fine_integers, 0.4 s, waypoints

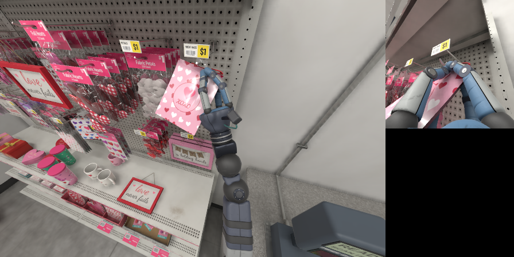R 566 -230 1571, 61 -2 79, 46 -81 -37, 0, tips 0 -8 148, 10 -10 149, 15 7 146, 5 6 140. Base. Camera 274 -39 1693, 66 -35 -66, -46 -89 0
56582,-22994,157114,-8134,2851,-24054,0,0,-787,14789,1023,-1037,14874,1472,661,14605,513,571,13989,0,0,0

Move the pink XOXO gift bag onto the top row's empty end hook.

56800,-22770,157174,-8207,2801,-24008,2196,0,-2200,14656,2092,-282,14589,260,2046,14627,-2203,118,14628,14,17,1
